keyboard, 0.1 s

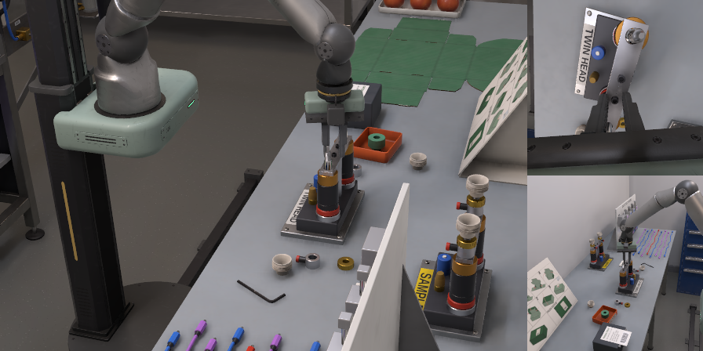R 108 833 1529, 0 100 0, 100 0 1, 19. Base. Camera 999, -2 50 87, 100 4 0

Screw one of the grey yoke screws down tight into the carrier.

> q6
